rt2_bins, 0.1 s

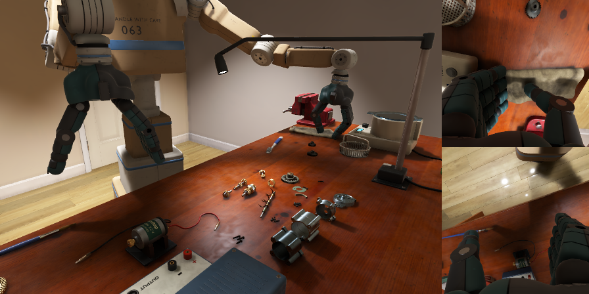R 661 -242 888, 0 0 -100, 0 100 0, 156, tips 0 -96 181, 43 93 184, 14 93 184, -14 93 184, -43 93 184. L 517 595 790, -6 -4 -100, -84 -54 7, 36, tips 0 33 180, 43 -29 184, 14 -29 184, -14 -29 184, -43 -29 184. Camera 1247 -300 1094, -83 46 -33, 48 87 0

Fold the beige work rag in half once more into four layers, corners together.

0 128 128 128 128 128 128 0 128 128 128 128 128 128 128 128 128 128 128 128 128 128 128 128 128 127 128 128 128 206 128 124 128 128 132 128 128 132 128 128 132 128 128 132 128
